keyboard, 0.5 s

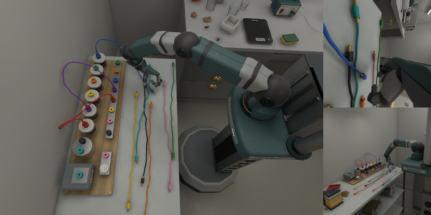R 5 943 575, 9 72 -69, 95 13 27, 15, tips 17 26 106, 17 68 108, 7 44 74. Base. Camera 994, 5 90 44, 100 -6 0

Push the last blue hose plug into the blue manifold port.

> d1 f9 w1 i1 e1 l1
